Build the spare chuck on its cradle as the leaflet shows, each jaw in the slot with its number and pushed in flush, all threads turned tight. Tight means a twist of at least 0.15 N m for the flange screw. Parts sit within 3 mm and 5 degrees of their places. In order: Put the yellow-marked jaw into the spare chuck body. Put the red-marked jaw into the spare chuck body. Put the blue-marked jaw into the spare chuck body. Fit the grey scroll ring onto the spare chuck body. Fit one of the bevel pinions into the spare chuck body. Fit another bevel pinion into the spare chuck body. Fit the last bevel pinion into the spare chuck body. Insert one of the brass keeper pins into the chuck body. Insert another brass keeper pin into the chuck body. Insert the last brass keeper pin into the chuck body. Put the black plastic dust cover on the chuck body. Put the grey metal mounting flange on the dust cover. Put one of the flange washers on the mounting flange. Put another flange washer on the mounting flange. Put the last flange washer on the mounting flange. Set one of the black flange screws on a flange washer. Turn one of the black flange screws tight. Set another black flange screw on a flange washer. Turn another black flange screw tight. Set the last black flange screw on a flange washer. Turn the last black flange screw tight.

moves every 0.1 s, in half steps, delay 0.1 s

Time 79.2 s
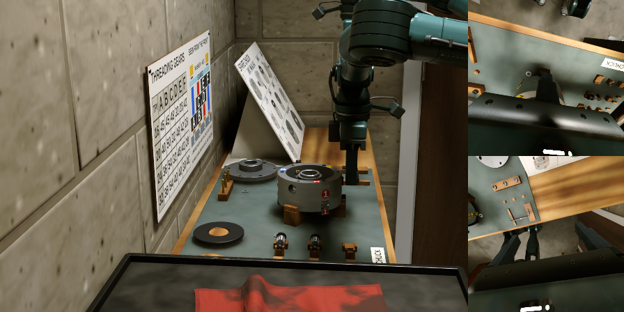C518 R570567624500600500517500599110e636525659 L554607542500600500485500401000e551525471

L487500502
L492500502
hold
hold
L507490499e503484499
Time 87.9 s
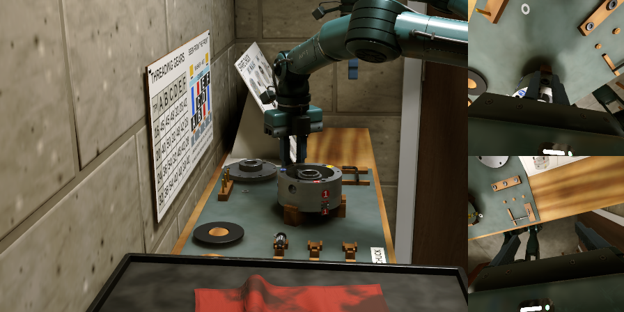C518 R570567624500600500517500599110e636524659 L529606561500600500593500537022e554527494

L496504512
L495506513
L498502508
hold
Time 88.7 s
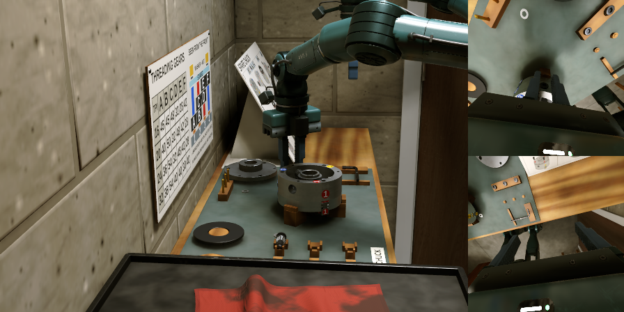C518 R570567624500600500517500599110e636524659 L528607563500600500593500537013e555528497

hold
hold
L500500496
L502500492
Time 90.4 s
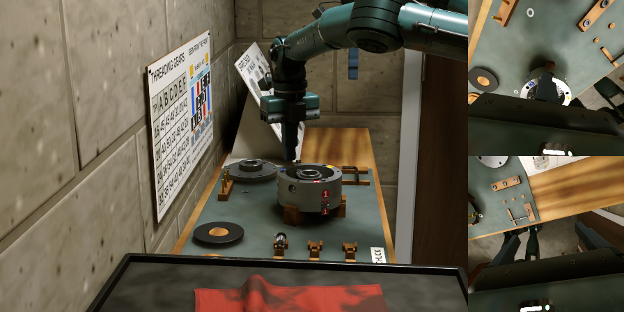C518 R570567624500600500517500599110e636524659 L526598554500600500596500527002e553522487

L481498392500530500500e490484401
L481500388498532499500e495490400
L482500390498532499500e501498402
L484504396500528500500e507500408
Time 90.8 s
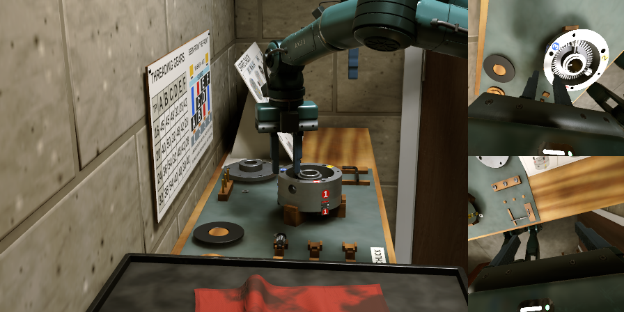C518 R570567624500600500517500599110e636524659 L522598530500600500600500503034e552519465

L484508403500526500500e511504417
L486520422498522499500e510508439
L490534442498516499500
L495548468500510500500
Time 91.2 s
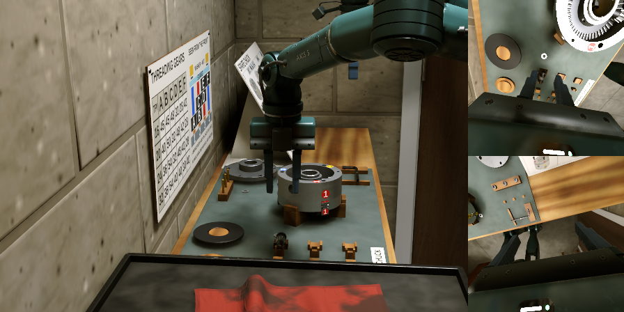C518 R570567624500600500517500599110e636525659 L519602512500600500599500487034e554521451

L498552487500504500500
L499542497
L500526500
L500512500
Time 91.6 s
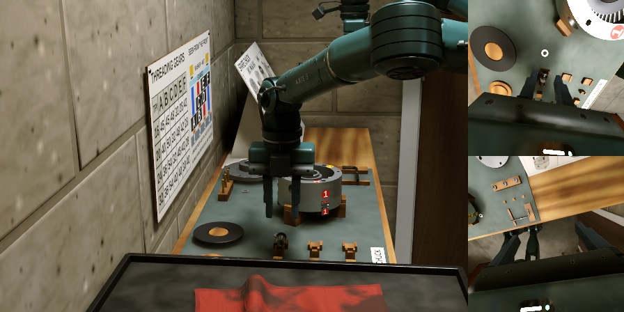C518 R570567624500600500517500599110e636525659 L519611511500600500599500485034e553526450

hold
hold
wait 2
L500508500500500500493
L500518500
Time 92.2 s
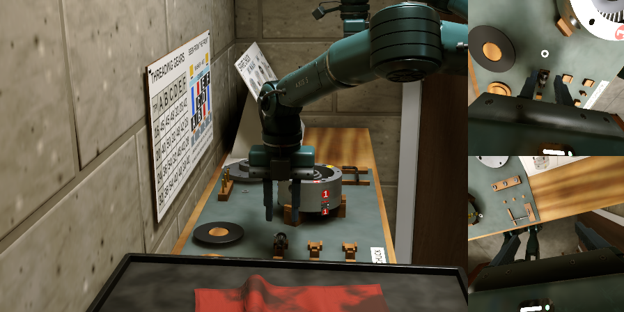C518 R570567624500600500517500599110e636525659 L519613511500600500599500485034e553527451

L498530499e496512507
L498536499e494516511
L499530502e496514507
L500520500e497510505
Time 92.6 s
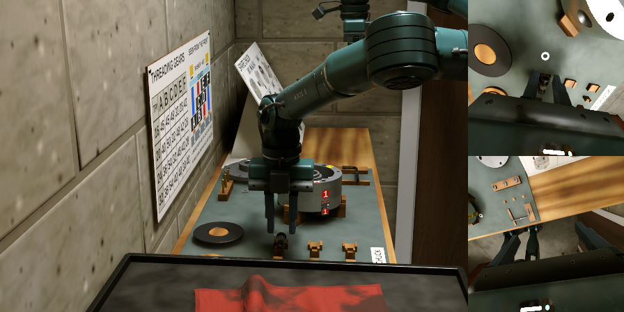C518 R570567624500600500517500599110e636524659 L518619511500600500599500485027e552530452

hold
hold
L500500500500500500484
hold
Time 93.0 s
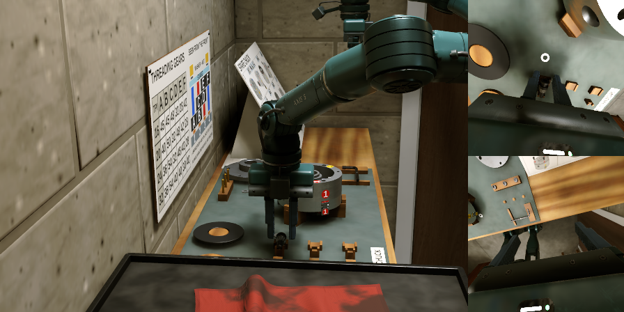C518 R570567624500600500517500599110e636524659 L518620511500600500599500485018e552530452

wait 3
L500500500500500500494
hold
hold
L500480500500494500500
L499460502500482500500
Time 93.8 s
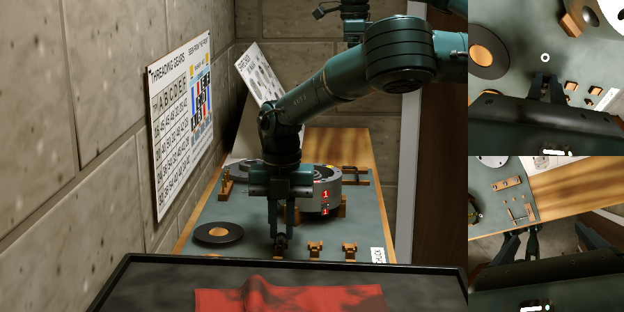C518 R570567624500600500517500599110e636524659 L518618511500600500599500487016e552530452

L499462506500452500500
L497476510500424500500e501480512
L495484513500408500500e499480518
L496488512500398500500e499482518
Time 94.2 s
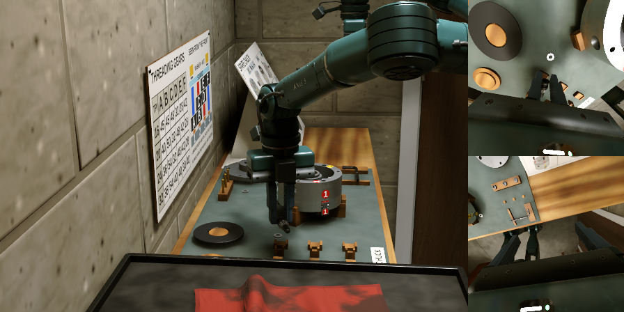C518 R570567624500600500517500599110e636524659 L518612512500600500593500536016e553525454

L498490512500396500500e500484516
L498490512500396500500e499496511
L495490513500396500500e498502508
L495490513500396500500e498498512
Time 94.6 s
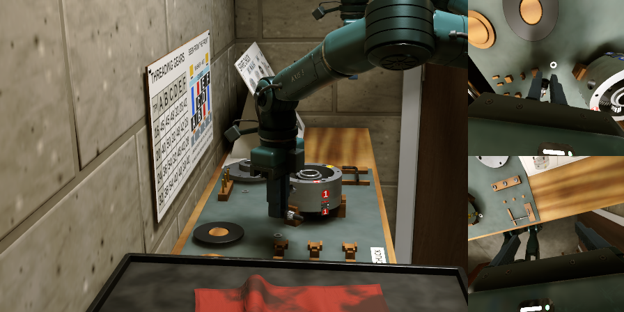C518 R570567624500600500517500599110e636524659 L517610515500600500540500592016e552524456

L498490512500396500500e500488516
L496490512500396500500
L495490513500396500500e499502506
L498490512500398500500e498500508
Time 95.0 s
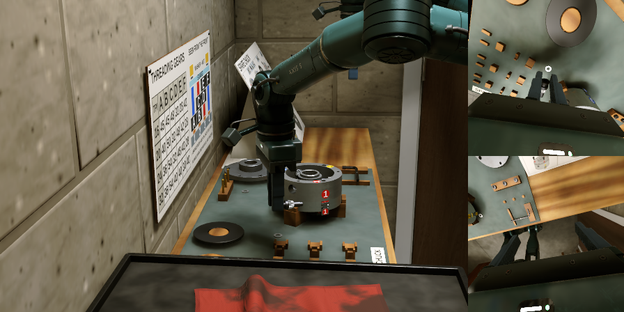C518 R570567624500600500517500599110e636525659 L516607518500600500463500593016e552522459

L501492514500412500500e501488514
L506492519500430500500
L506496515500460500500
hold
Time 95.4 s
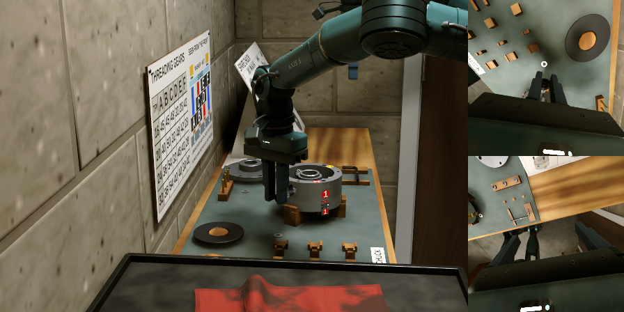C518 R570567624500600500517500599110e636525659 L517606521500600500422500563016e552520462

L500500500500498500500
hold
hold
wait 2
L503500506
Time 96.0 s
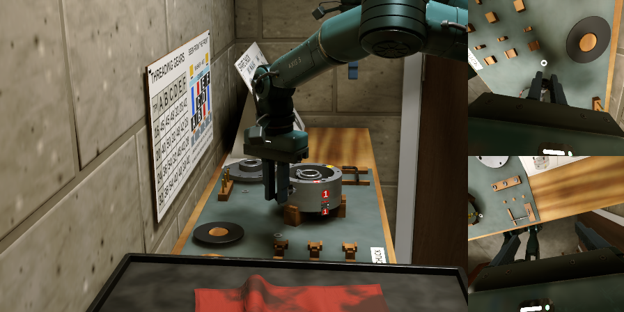C518 R570567624500600500517500599110e636525659 L517606521500600500422500562016e552520462

L508500514500498500500
L515498519
L518498526
L520498527
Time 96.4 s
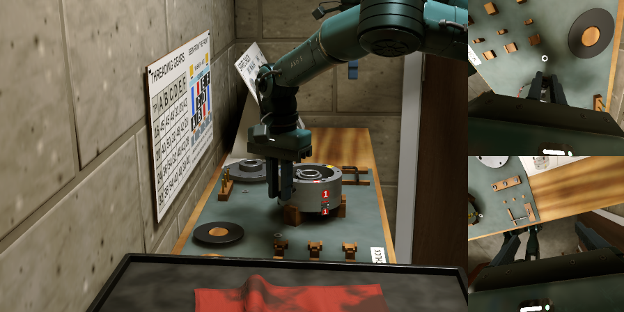C518 R570567624500600500517500599110e636525659 L520606525500600500421500562016e552520465

L520500522
L516500518
L511500513
L508502511
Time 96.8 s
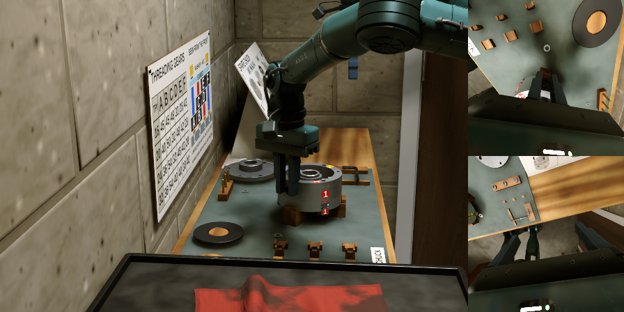C518 R570567624500600500517500599110e636525659 L523606530500600500421500562016e552520468

L505500507
L503500504
hold
hold
L502502501500500500510
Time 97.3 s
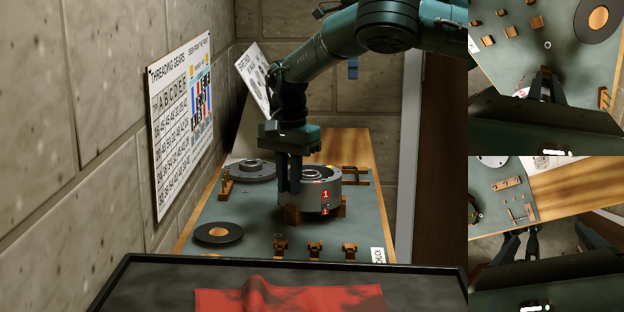C518 R570567624500600500517500599110e636525659 L523606530500600500421500561016e552520468

L502502501500500500506
hold
hold
L497500496
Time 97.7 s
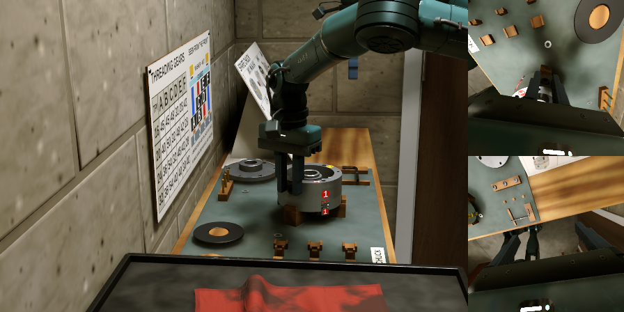C518 R570567624500600500517500599110e636525659 L524606531500600500421500562022e552520468

L491504491
L491504488
L495502493
hold
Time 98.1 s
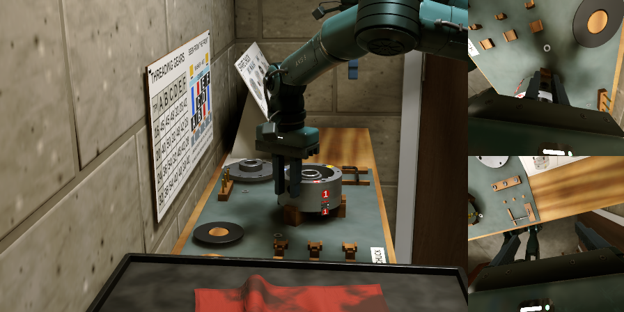C518 R570567624500600500517500599110e636525659 L522607529500600500421500562022e552520467

L500500500500500500477
hold
hold
hold
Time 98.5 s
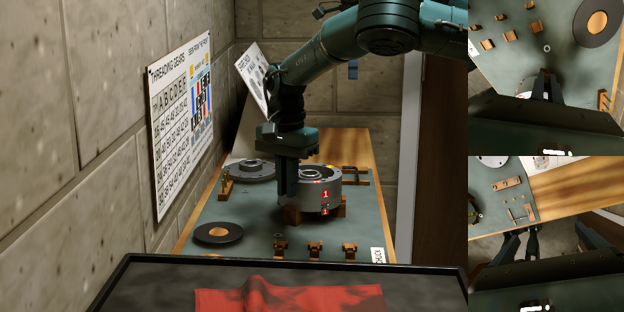C518 R570567624500600500517500599110e636525659 L522607529500600500421500562000e552520467

hold
hold
hold
L503500504
L505500507
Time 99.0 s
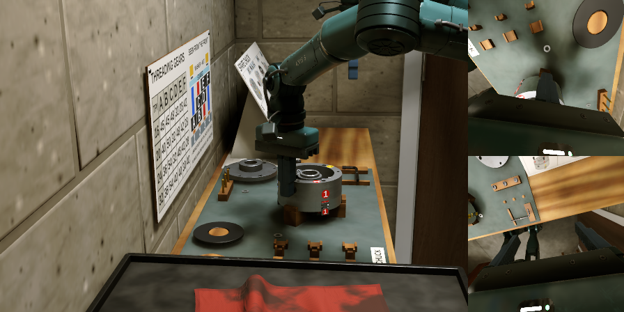C518 R570567624500600500517500599110e636525659 L523607529500600500421500561000e552520467

L508500511
L507500508
L504500505
hold
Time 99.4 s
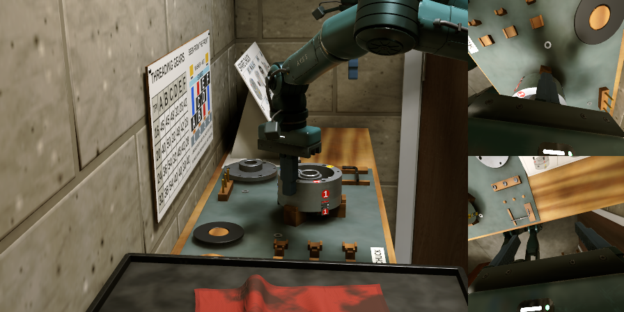C518 R570567624500600500517500599110e636525659 L524607530500600500421500561000e552520468

hold
R480510487501500503460 L494492494
R459520471501498503460 L490482485500502500500e504486488
R433532452501496503460 L486464476500504500500e509474480
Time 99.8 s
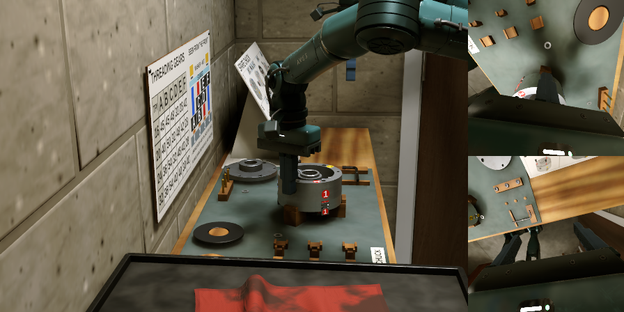C518 R566569621499600500516500599096e632523658 L523605529500600500422500562000e552519467

R414540440502496505460 L485450469500508500540
R407544436501498507460 L481452447500518500540
R406546433501496507460 L476464423500530500540
R406544433501496507460e406492447 L472472405500540500540
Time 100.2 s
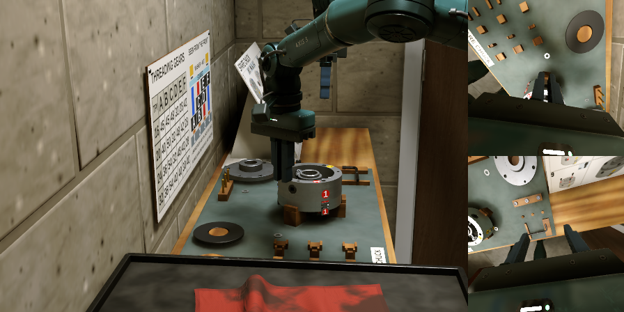C518 R547579607496600501514500599060e612519650 L518595518500600500431500572017e555515457

R405544432501496507460e409500441 L469478397500544500540
R405544432501496507465e412510436 L468480392500544500540
R406546435501496507500e418518433 L467480393500544500540
R406546435501496510500e422522426 L469480399498542499540
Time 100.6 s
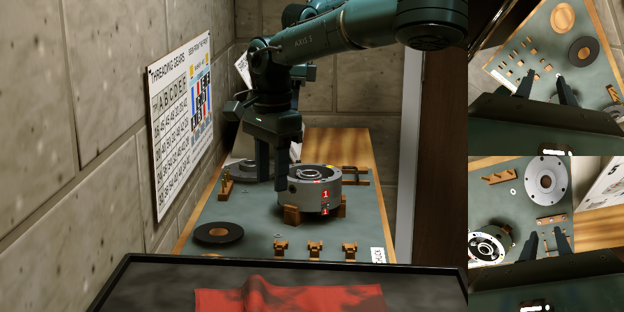C518 R527589592492600501511500599024e592521635 L512590494500600501458499591053e560516439

R406544435501496510500 L473482408498538499540
R404544434501496507500 L481488430500530500540
R405544432501496507500 L487492457500520500537
R407542436501496507500 L494496481
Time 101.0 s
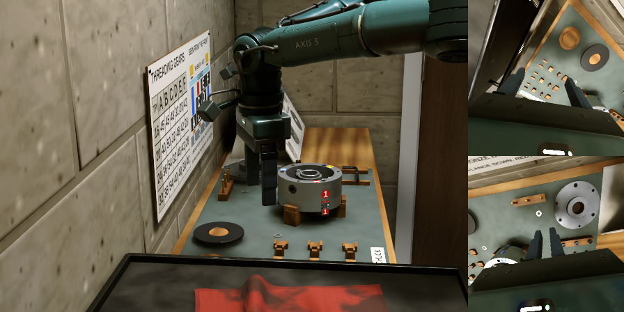C518 R506599577487599501508500600016e577529616 L507587479500600501480499598089e564518431

R415538443501498507500
R437530457501498507500 L500500500
R461518472
R481506490
